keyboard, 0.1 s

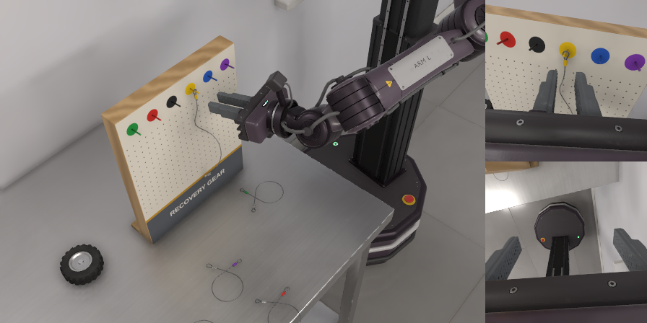R -105 498 1081, 0 100 0, -63 0 78, 110. L -78 702 763, -84 17 51, 52 0 85, 20. Camera 1045, -4 75 66, 100 5 0

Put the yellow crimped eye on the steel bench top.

L> a8 f2 w5
